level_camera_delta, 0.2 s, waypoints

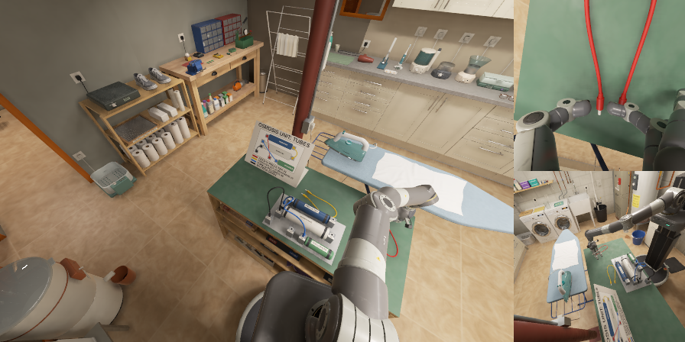R 731 977 470, -1 100 7, -98 -2 19, 24, tips 0 -25 158, 30 125 157, 0 22 160, -30 122 159. Base. Camera 997, 0 76 65, 100 0 0

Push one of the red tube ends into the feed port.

R504508498500502500501t500500500i500500500m500500500r500504496
